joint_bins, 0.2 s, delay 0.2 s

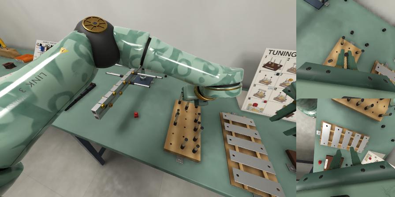R joints 145 58 -111 122 -107 106 -92, 464 -260 196, 16 -1 -99, 87 48 13, 28. L joints 124 -4 -110 84 -135 97 -101, 594 -47 113, 57 17 -80, 29 -96 1, 9. Torso joints 194. Base. Head 17 43. Camera 213 23 431, 70 22 -68, 29 -96 0

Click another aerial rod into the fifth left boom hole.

122 91 126 125 118 135 154 65 130 164 141 149 144 124 128 0 128 128 128 128 128 128
